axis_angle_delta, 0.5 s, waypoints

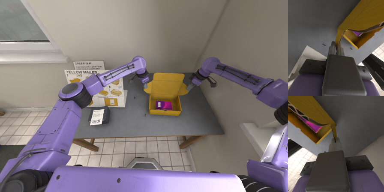R 605 -297 191, 12 17 -98, 83 -56 1, 2. L 621 12 183, 12 -18 -98, -87 -49 -1, 8. Base. Camera 126 2 694, 62 2 -79, 4 -100 0

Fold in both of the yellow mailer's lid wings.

right position: -1.5 1.8 0.0; rotation: 0.02 0.01 -1.00 22.5; gripper: 0.0
left position: -1.8 -1.3 -0.7; rotation: -0.23 -0.18 0.96 23.2; gripper: 0.9
base: 0.0 0.0 0.0
